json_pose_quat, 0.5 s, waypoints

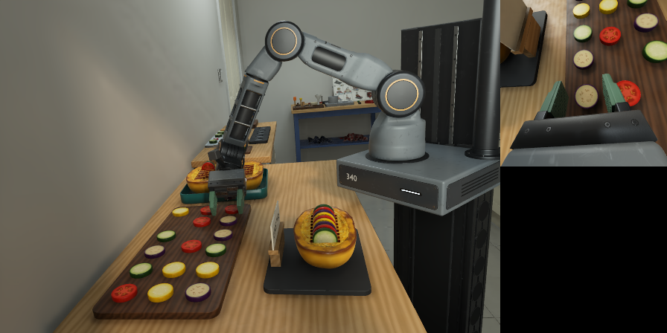R 486 -191 907, 51 66 -55, 79 -62 0, 58. Base. Camera 902 586 1253, -52 -81 -27, -82 56 -10
{"arm": {"position": [0.486, -0.191, 0.907], "rotation": [0.209, -0.792, -0.383, -0.426], "gripper": 0.058}, "base": [0.000, 0.000, 0.000]}

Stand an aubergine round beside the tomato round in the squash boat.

{"arm": {"position": [0.488, -0.189, 0.886], "gripper": 0.055}}
